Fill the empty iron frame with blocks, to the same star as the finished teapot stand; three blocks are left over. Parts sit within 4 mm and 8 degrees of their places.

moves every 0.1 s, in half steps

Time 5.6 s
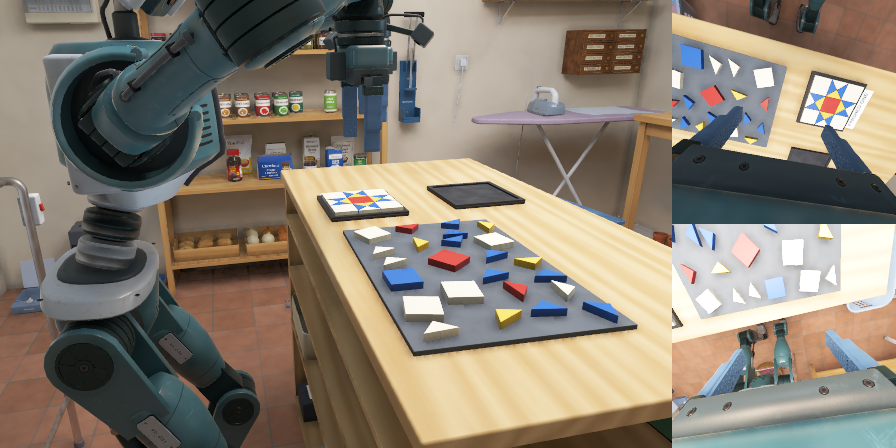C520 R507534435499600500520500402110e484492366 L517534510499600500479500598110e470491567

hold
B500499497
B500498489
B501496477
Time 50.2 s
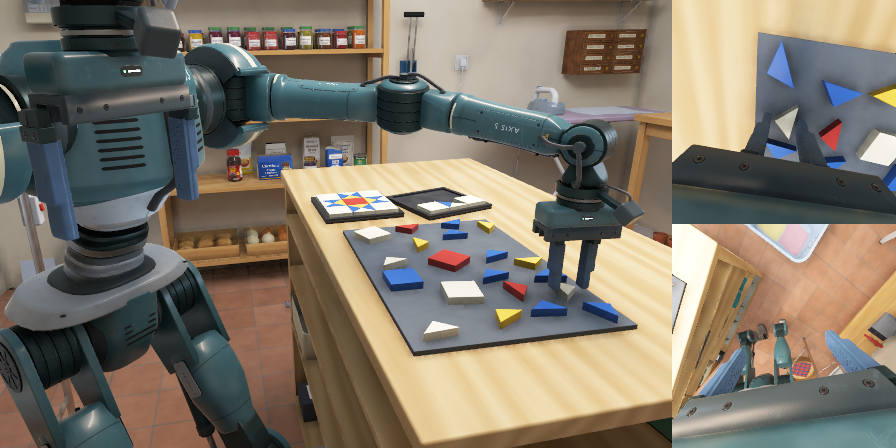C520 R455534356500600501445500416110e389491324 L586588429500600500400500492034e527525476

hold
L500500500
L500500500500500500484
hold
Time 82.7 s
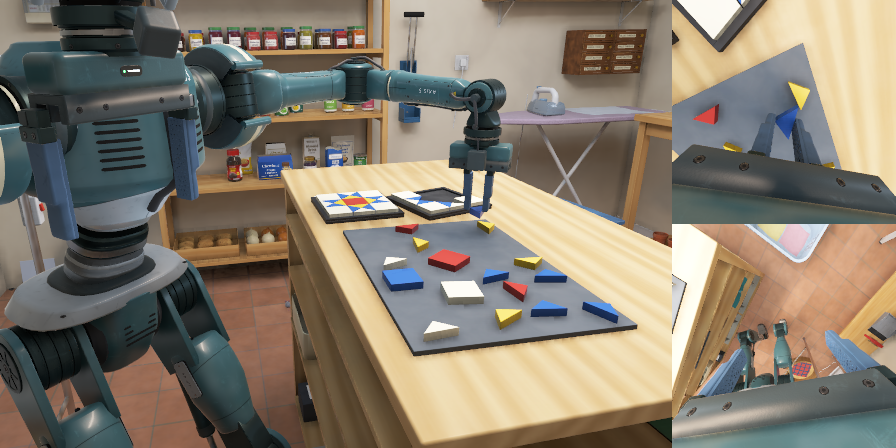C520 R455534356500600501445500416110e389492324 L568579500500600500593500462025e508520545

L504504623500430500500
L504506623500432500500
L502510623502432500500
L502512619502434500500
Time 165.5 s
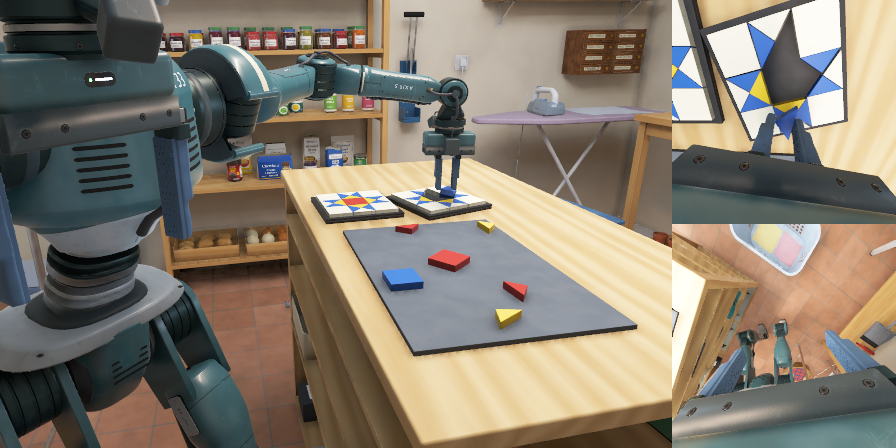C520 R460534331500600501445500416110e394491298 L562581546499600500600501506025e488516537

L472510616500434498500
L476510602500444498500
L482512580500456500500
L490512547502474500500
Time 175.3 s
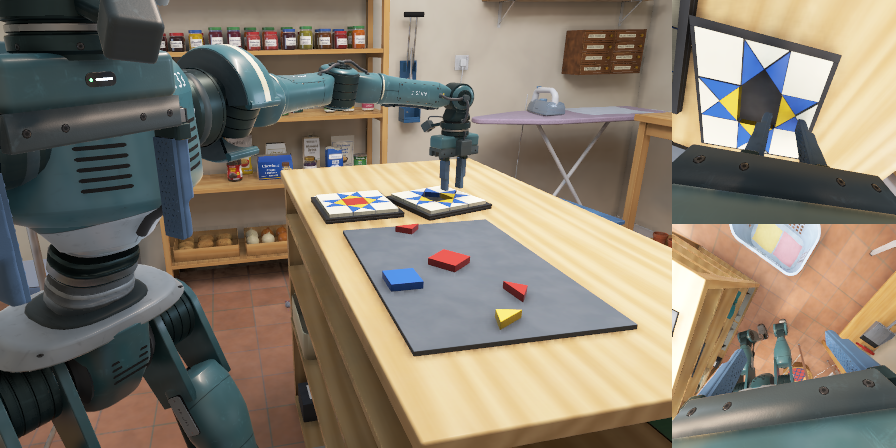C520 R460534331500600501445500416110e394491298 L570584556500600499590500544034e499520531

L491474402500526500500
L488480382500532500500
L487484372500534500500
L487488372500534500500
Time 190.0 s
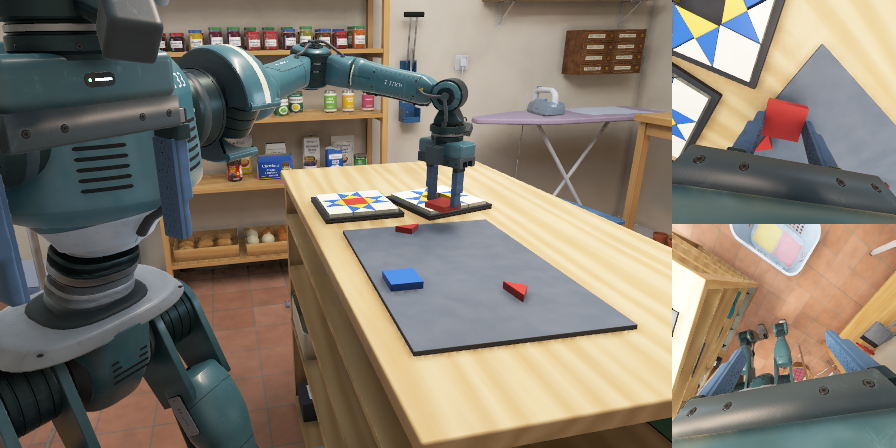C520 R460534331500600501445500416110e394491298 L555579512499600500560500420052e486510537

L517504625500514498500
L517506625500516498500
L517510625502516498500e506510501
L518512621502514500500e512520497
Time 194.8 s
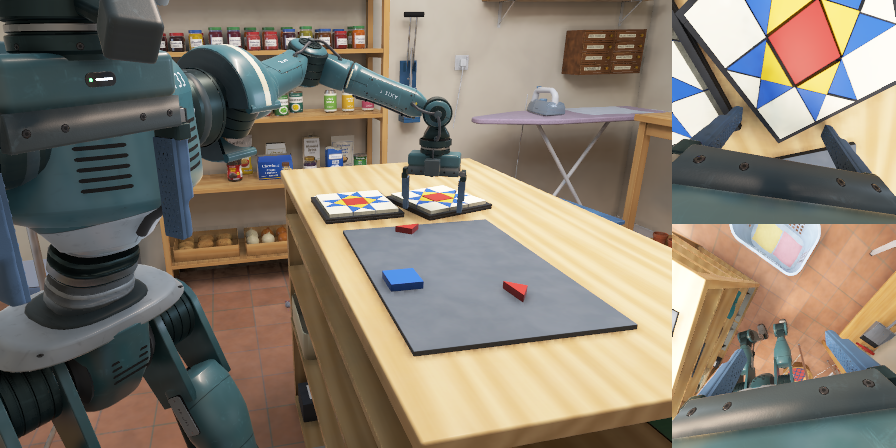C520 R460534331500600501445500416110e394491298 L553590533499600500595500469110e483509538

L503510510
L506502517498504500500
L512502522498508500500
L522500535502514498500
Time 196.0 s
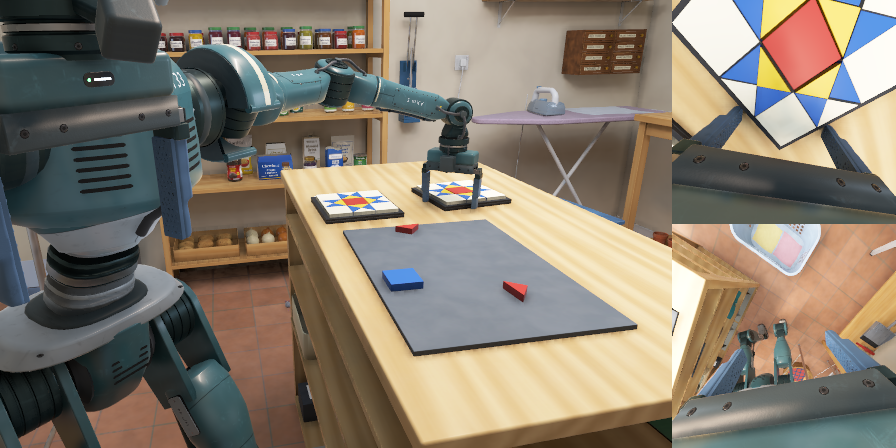C520 R460534331500600501445500416110e394491298 L568593550499600499586500449110e498520531

L536500520
L525500511
L517500508
hold
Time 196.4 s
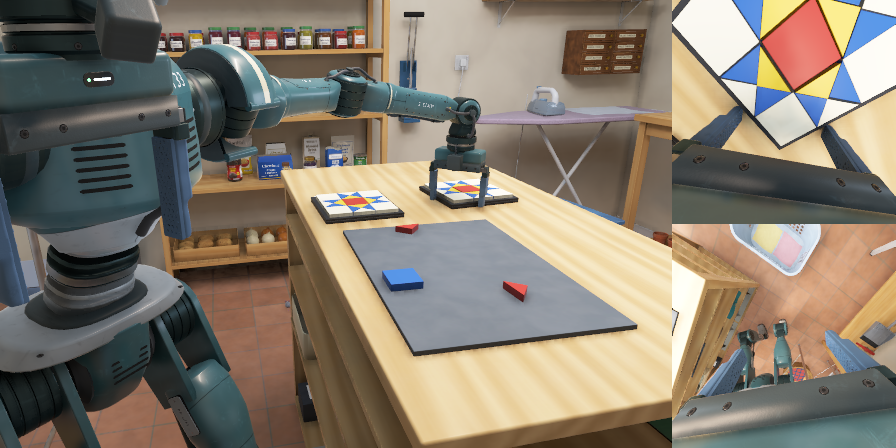C520 R460534331500600501445500416110e394491298 L572593553498600499585501447110e504524528

hold
hold
L505498495
L501494488
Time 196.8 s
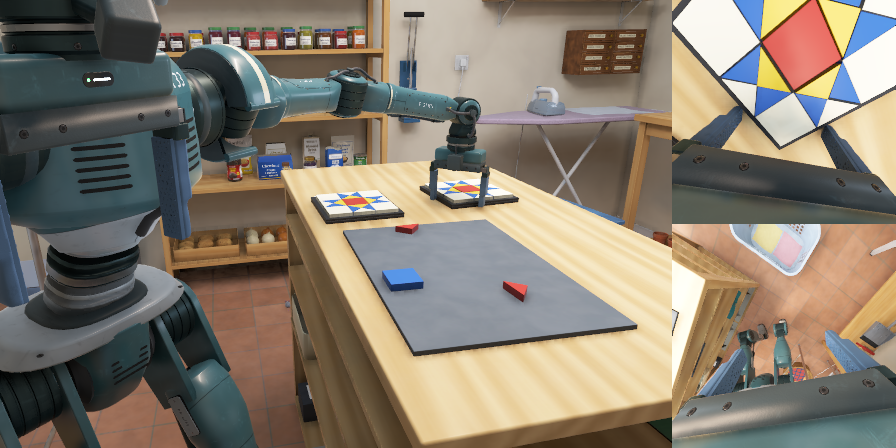C520 R460534331500600501445500416110e394491298 L572593553499600499585500448110e503524528

L499480488
L499464494500502500480
L496450502500490500500
L495438505500476500500
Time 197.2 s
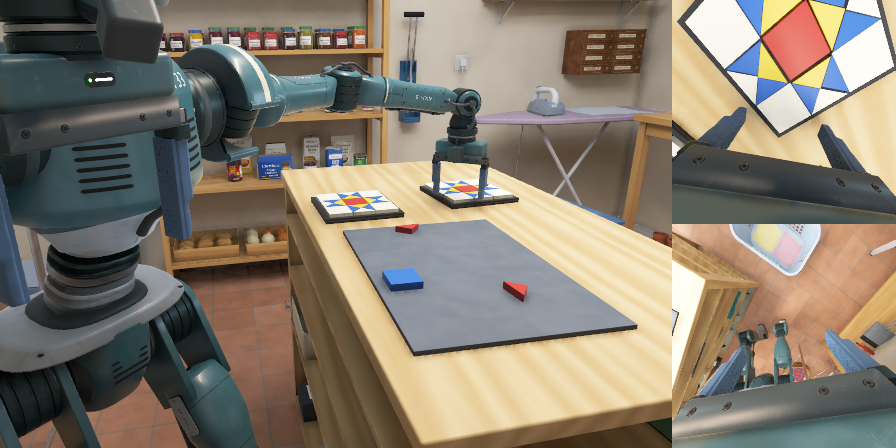C520 R460534331500600501445500416110e394491298 L572586551500600499586500449096e501521530

L491422511500454500500
L486410514500436500500
L486420514502434500500
L488440513502446500500
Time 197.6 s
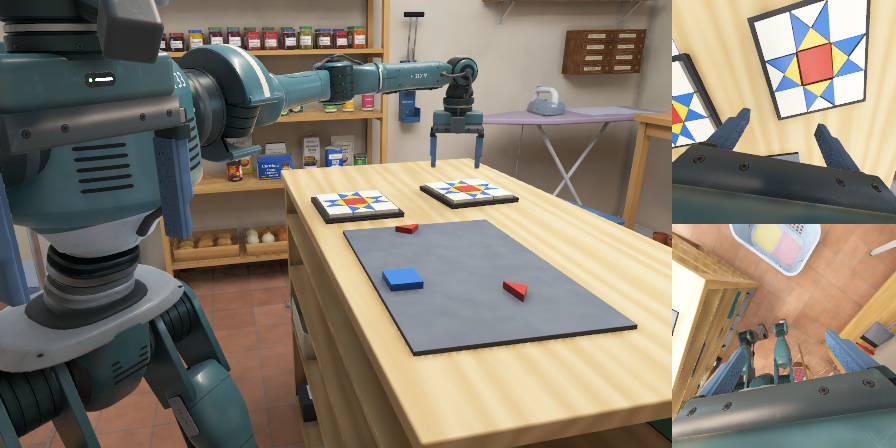C520 R460534331500600501445500416110e394491298 L570569554500600500599500486090e498518532

L493464507500466500500
L496482504500482500500
L500494502
hold
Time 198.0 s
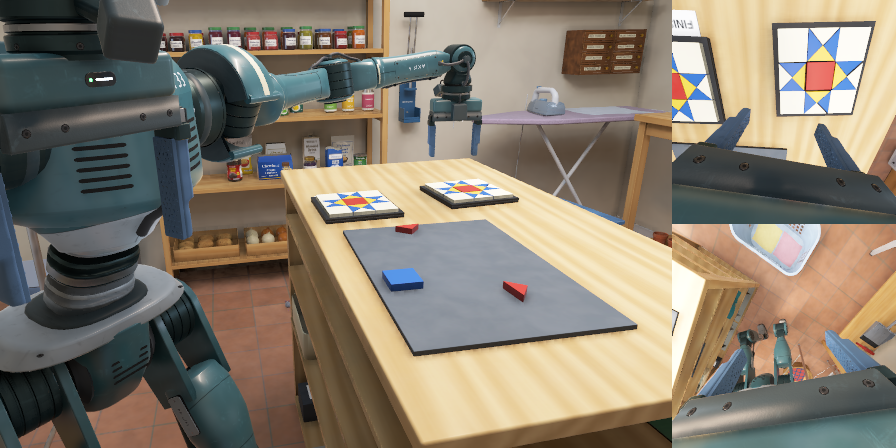C520 R460534331500600501445500416110e394491298 L569564555500600500600500503090e497518532

hold
hold
hold
hold
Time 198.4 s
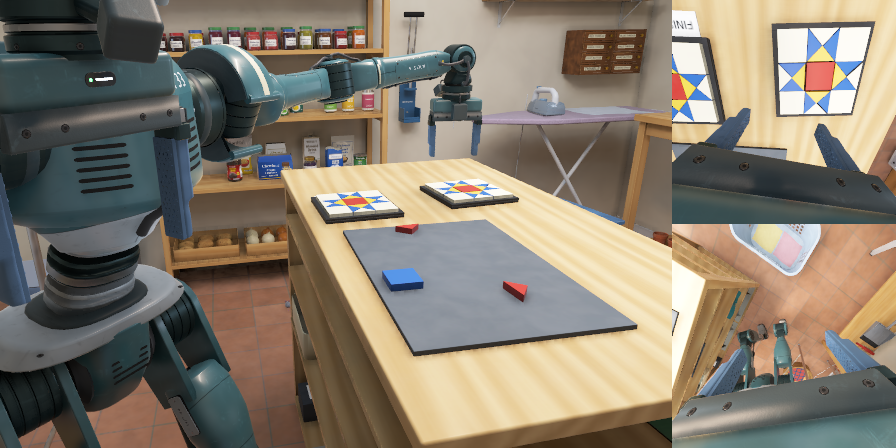C520 R460534331500600501445500416110e394491298 L569564555500600500600500503090e498518532

hold
hold
hold
hold
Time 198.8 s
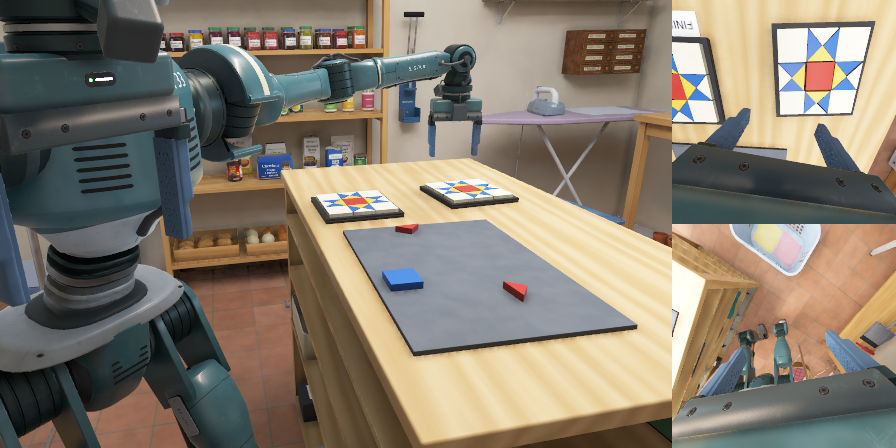C520 R460534331500600501445500416110e394491298 L569564555500600500600500502090e498518532

done
